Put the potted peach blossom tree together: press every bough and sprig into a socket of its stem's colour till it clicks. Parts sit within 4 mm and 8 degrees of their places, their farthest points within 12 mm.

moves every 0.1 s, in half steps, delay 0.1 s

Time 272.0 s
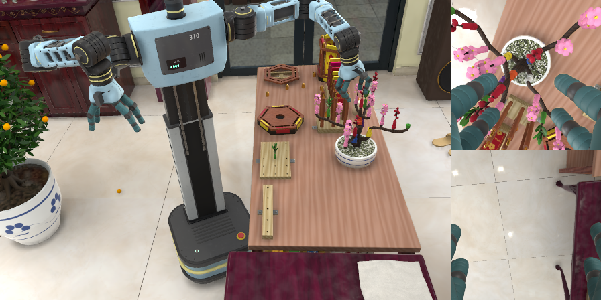C540 R413656473500600500599500484112t519434631i519566631m481566631r481434631e355623518 L599708564522598503407522470050t518533632i519467631m481467631r481533631e567649637

L367574520527536505500
L368576522527536505500
L370578521528538506500
L371578523526538507500
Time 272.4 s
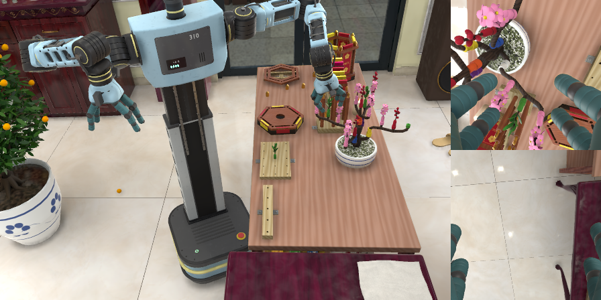C540 R413656473500600500599500484112t519434631i519566631m481566631r481434631e355623518 L578720567522597513403523493050t518533632i519467631m481467631r481533631e568649636

L374580524526536507500
L375580523526536507500
L378584524527536509500
L383586524525536510500
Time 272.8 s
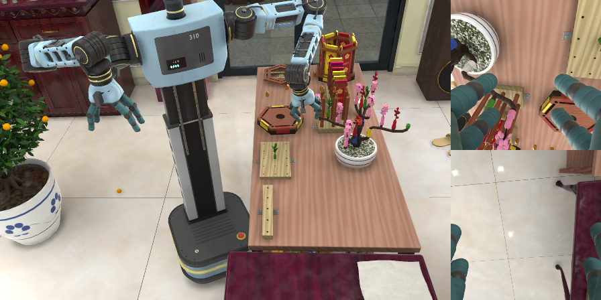C540 R413656473500600500599500484112t519434631i519566631m481566631r481434631e355623518 L556735571523594524404519519050t518533632i519467631m481467631r481533631e572654623

L385590525526534512500e508556394
L391596527526534512500e498564387
L400602527526534512500e487570388
L412608530523532511500e474578397
